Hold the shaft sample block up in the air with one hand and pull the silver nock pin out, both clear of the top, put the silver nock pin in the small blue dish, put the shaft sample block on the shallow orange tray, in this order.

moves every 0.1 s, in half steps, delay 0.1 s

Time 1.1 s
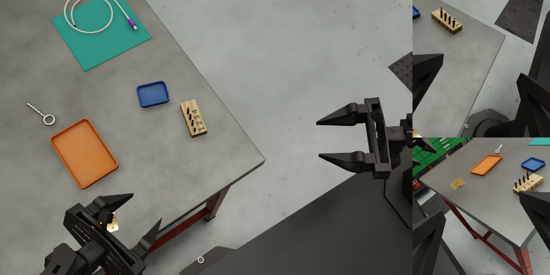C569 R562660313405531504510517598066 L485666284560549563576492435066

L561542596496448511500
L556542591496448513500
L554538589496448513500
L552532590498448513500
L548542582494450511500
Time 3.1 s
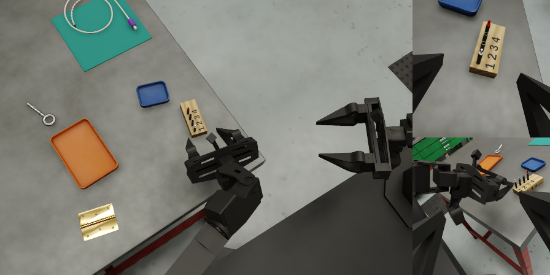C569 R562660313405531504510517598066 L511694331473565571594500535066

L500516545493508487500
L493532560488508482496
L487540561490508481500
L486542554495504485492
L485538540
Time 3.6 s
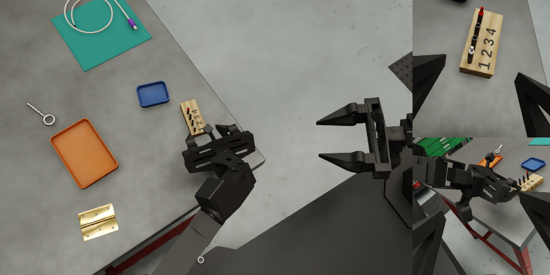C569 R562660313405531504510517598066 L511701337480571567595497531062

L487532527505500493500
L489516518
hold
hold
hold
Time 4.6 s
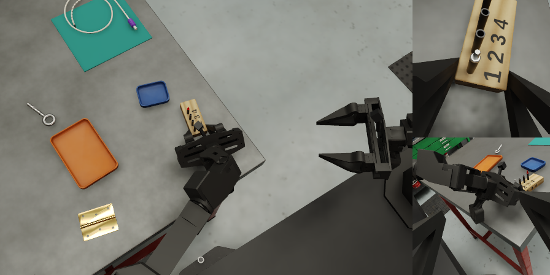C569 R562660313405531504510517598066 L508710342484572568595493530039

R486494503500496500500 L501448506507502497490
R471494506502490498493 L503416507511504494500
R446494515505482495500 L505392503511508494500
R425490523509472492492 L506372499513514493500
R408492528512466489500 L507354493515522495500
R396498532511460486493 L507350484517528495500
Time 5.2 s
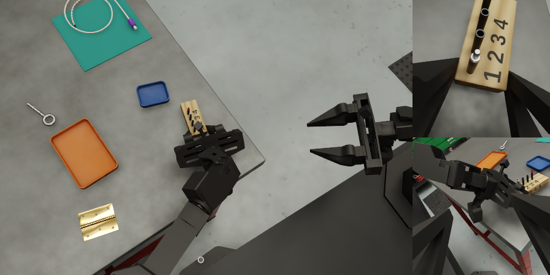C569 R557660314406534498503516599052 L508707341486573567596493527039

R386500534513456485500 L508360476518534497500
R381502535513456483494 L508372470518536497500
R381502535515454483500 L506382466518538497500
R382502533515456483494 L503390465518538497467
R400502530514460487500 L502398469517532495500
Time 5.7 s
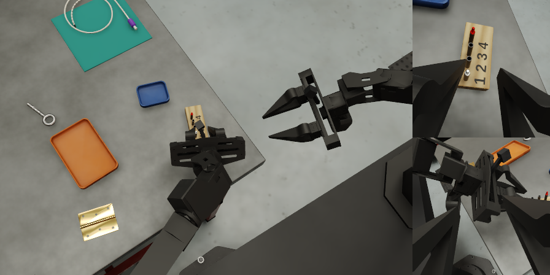C569 R537661319414545476477509597039 L510694335501570572600494505029

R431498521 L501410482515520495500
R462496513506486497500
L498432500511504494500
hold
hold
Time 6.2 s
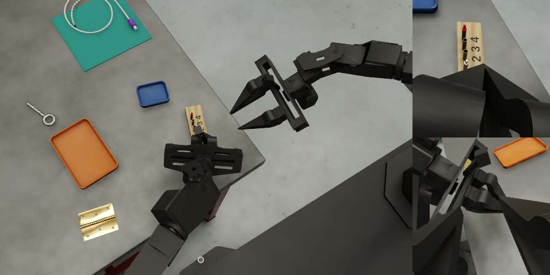C569 R524663322423553464461506592033 L510689330511568573599494491000

R498482500501500504500 L503466504506500497500
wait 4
L503472506504496497540
L502478508504490497540
L503496514502480498540
L506522519498472498536
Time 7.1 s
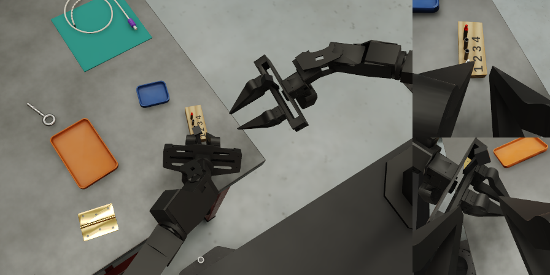C569 R524663322423553464461506592033 L510689330510568573599493492030

L506544521494468499500
L505552524494468499500
L499552529496474499500
L498546533498480498492
L498538533
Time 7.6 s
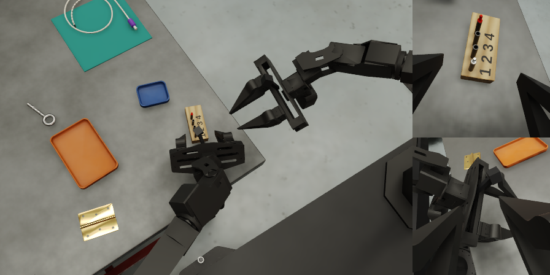C569 R524663322423553464461506592033 L509699334496571570599493513066

L500526531
L498510523504498497500
L497496517
hold
hold
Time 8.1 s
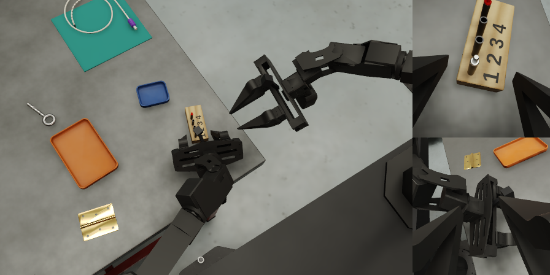C569 R524663322423553464461506592033 L509708337493573568598494517058

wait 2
L502478512
L503480514
L503484516506500497500
L501486514
L500486512506500497500
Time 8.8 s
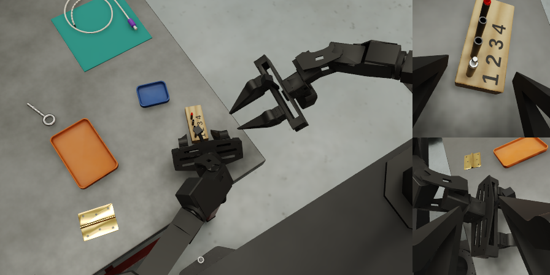C569 R524663322423553464461506592033 L509708338493572569598493517058

hold
hold
hold
L500484508
L502488508
hold
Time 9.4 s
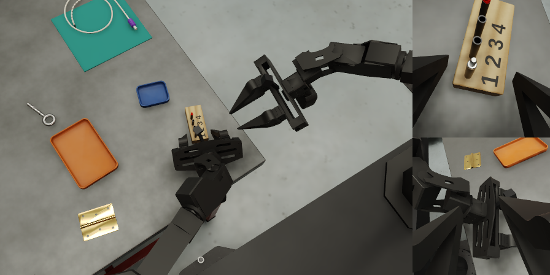C569 R524663322423553464461506592033 L509709338493572569598492517058

L502488508
hold
L502482508504500497460
L502480508506500497460
L502480508506500497460
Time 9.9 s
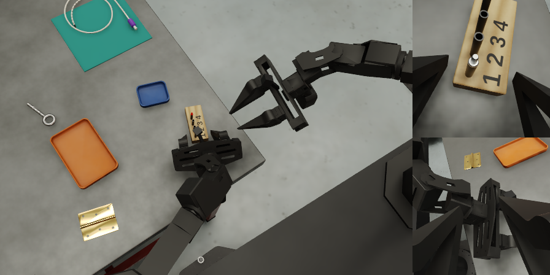C569 R524663322423553464461506592033 L509710338493572569598493517058

hold
L499480506504500499500
L499482506
L499482506502500500460
L499482506502500500490
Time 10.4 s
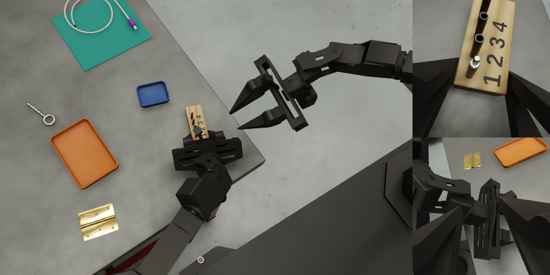C569 R524663322423553464461506592033 L509709339494572570598492517039

L499474506504500499490
R489482506501496504500 L501440506507502497490
R479482516503490504500 L502402508511504494500
R459480532503478504500 L501376504513506495500
R444482546505470503500 L497356505515510493500
R427482557503460504500 L490348502517514495500
R420484562504456501500 L481356498515520495500
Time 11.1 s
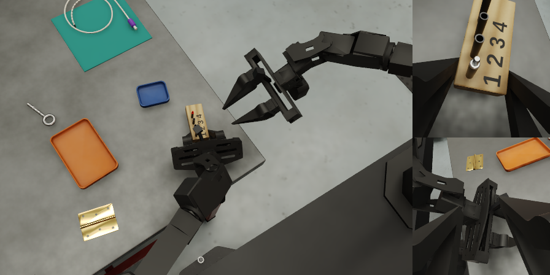C569 R520662325426553458453506588033 L509705338495572570599493514039

R421490554504456501500 L471360489516526497500
R430496538504462501500 L464362482518532497500
R451490509505474505500 L461364479518534497500
R468482484506486509500 L461368479518530497500
R482482469 L466382484518524497500
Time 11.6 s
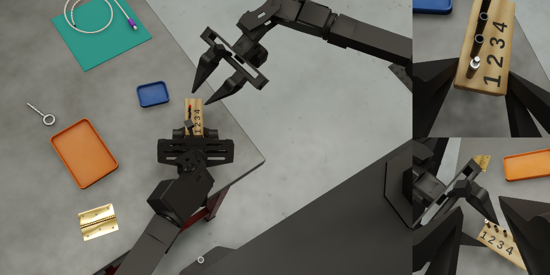C569 R506662333440554441432504573033 L505691334507570571600494496039

R485486464 L474398491515518495500
R491488473 L483416495
L490428500
R498480490
hold
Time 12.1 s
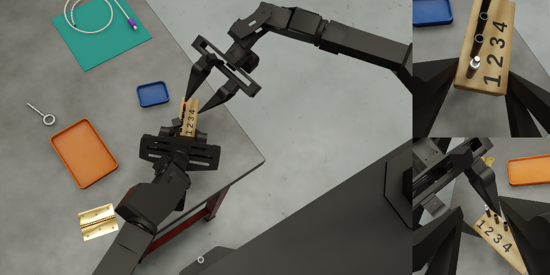C569 R504664329441554440430502571033 L500684331516568572598495483039

R499478494501500506496
R494486491501498504500
R488498488501498504493
R481514483
R472528481503496504496
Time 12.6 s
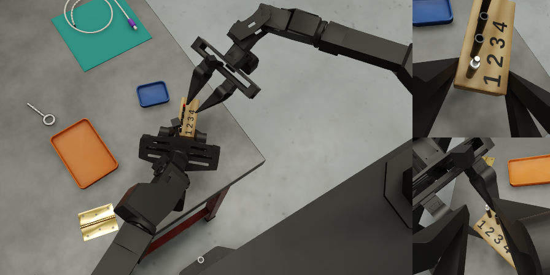C569 R504664328441554440430502571022 L500684331516568572598494483039

R472528481
R477522484503496504500
R484508489503498504500
hold
hold
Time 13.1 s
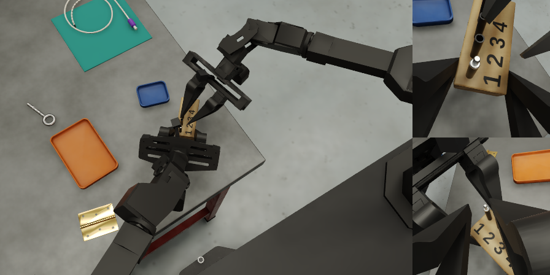C569 R501672325443555439428502570018 L500684331516568572598494483039

R492484500
R492486500
R489490498
R485496495
R480502492
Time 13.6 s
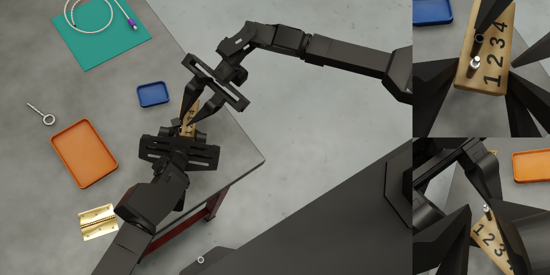C569 R500673325443555439428502570018 L500684331516568572598494483039

R478502490
R480498492
hold
hold
hold
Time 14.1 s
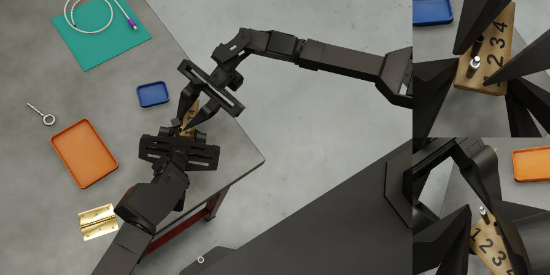C569 R498676324443555439428502570018 L500684331516568572598494483039

R489478498
R489476496502500508500
hold
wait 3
R492474500
R490470500502500508500
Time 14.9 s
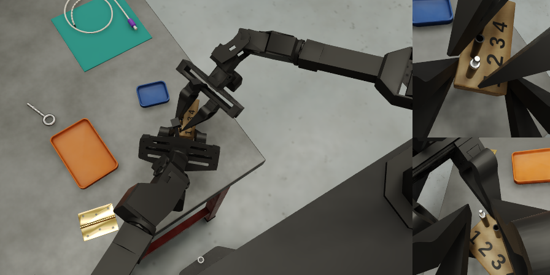C569 R498675323443555439428502569018 L500684331516568572598494483039

R490468500
hold
hold
hold
R494476499501500506482
hold
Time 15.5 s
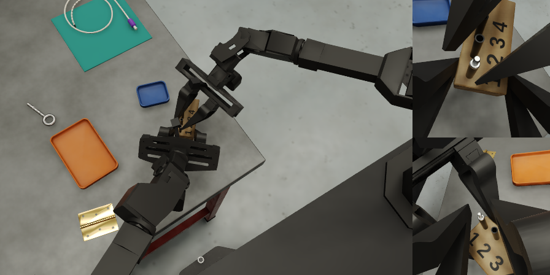C569 R497675324442555440428501569018 L500684331516568572598494483039

hold
R494476499
R496470499
R500446500504500509500
R504420501504500511500
R505406503
R507396507
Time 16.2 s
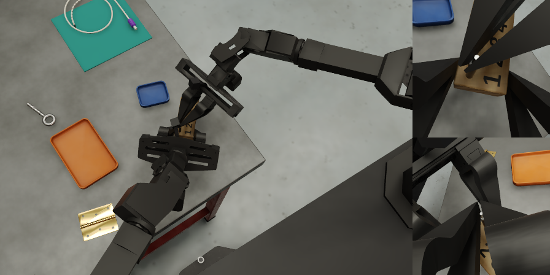C569 R497674324443555439428501569002 L500684331516568572598494483039

R509386513
R509380517
R512378522507502517500
R515376524
R512380522
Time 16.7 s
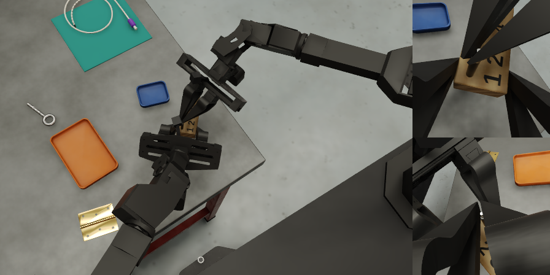C569 R499671324444556439428504569002 L501680331517566573598494482039

hold
hold
hold
R506386511 L488482502
R507382513 L488490502
R507378513 L488496500
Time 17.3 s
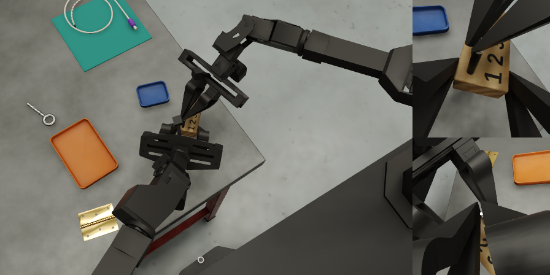C569 R499669325445556439428504569002 L501679331518565574598494481039

R507374513 L487504498
R504372511 L487512496
R504370509 L487518494
R503370507 L487518496
R504396501 L494510499
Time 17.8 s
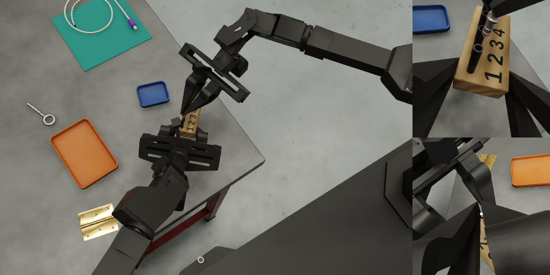C569 R499664327443556439428502569002 L500681331518565574598493483039

R504414499 L496508501
R506416501 L498508500
L498504502
R507426503 L498498502
hold
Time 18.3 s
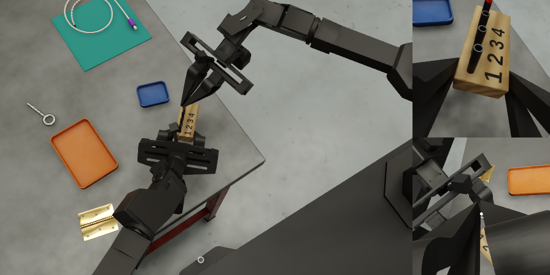C569 R499658327442555440428501570002 L500685330517565574598493483039

hold
R503452507504506509500 L488466500506496497500
R501476518503512506500 L473446495509490496500
R497514535500522502500 L446448492507482497500
R492552553499532496500 L420446489507474497500
